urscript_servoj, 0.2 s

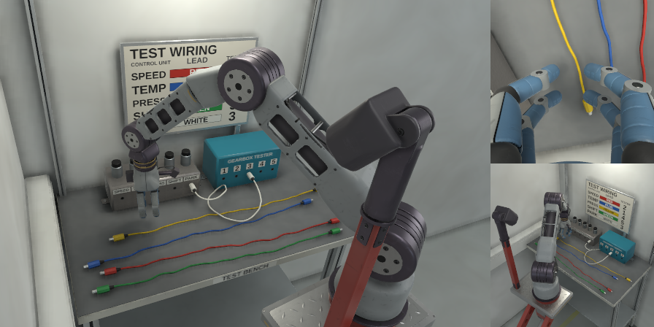R joints -28 50 85 -3 47 -129, 773 286 88, -2 -5 -100, -93 36 0, 27, tips 18 -22 147, 18 22 146, -18 22 147, -18 -22 147. Torso joints 535. Base. Camera -124 626 905, 67 -49 -56, -53 -84 10
servoj([-0.4812, 0.8734, 1.4849, -0.0493, 0.8236, -2.2557])
rq_move(200)
set_thumb([0.018, -0.022, 0.147])
set_index([0.018, 0.022, 0.146])
set_middle([-0.018, 0.022, 0.147])
set_ring([-0.018, -0.022, 0.147])
set_torso([0.535])
set_base([0.000, 0.000, 0.0000])

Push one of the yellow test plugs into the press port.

servoj([-0.5401, 0.9077, 1.4158, -0.0525, 0.8439, -2.4136])
rq_move(199)
set_index([0.018, 0.022, 0.147])
